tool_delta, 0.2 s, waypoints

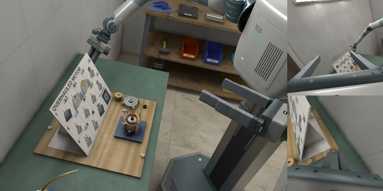R -197 849 1078, -44 79 -44, -70 0 71, 21. L 233 391 464, -76 7 65, 64 27 72, 128. Base. Camera 1783, 9 68 73, 99 -13 0

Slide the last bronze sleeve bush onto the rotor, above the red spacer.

R506503565509506488500 L500500499500500500500 B500499500
